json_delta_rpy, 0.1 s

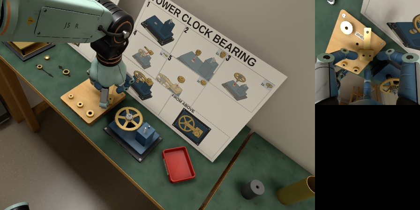R 506 199 45, 0 0 -100, 50 -87 0, 48, tips 0 -33 133, 28 16 133, -27 16 133. Base. Camera 361 -188 612, 39 44 -81, 88 -43 19

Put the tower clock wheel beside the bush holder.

{"arm": {"position": {"x": 1.7, "y": -8.9, "z": 7.9}, "rotation": {"roll": 0.0, "pitch": -0.1, "yaw": 9.1}}}
